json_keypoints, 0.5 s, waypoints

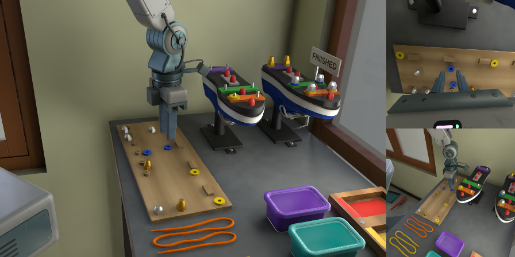R 556 -43 815, 1 -1 -100, -49 -87 0, 28. Base. Camera -107 -527 1229, 76 47 -44, 54 -84 3
{"arm": {"points": [555.5, -42.0, 935.2, 568.0, -22.1, 815.1, 544.5, -63.4, 815.2]}, "base": [0.0, 0.0, 0.000]}

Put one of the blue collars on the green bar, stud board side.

{"arm": {"points": [553.8, -43.3, 901.7, 567.4, -22.6, 781.9, 543.9, -63.9, 781.5]}, "base": [0.3, 0.0, 0.000]}
